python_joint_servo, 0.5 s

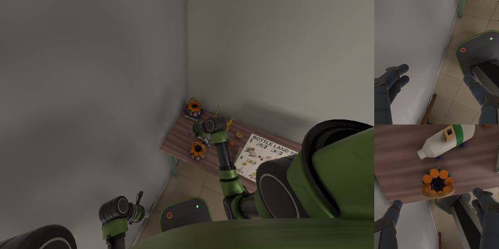R joints 3 -7 122 27 -85 139, 448 -187 1039, 0 0 -100, -73 -69 0, 126, tips 0 -74 146, 12 73 146, -12 73 146. L joints 4 -44 133 20 -101 56, 194 222 960, 17 23 -96, -49 -82 -29, 100, tips 0 59 145, 12 -58 147, -12 -58 146. Torso joints 790. Base. Camera 99 -19 1783, 53 -15 -83, -27 -96 0
right.servo_j([0.044, -0.129, 2.127, 0.480, -1.484, 2.423])
right.gripper.move(0.126)
right.move_thumb(0.000, -0.074, 0.146)
right.move_index(0.012, 0.073, 0.146)
right.move_middle(-0.012, 0.073, 0.146)
left.servo_j([0.068, -0.765, 2.326, 0.351, -1.767, 0.986])
left.gripper.move(0.100)
left.move_thumb(0.000, 0.059, 0.145)
left.move_index(0.012, -0.058, 0.147)
left.move_middle(-0.012, -0.058, 0.146)
torso.move(0.790)
base.move(0.000, 0.000, 0.000)

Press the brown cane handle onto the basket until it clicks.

right.servo_j([0.044, -0.169, 1.957, 0.491, -1.293, 2.338])
left.move_index(0.012, -0.059, 0.146)
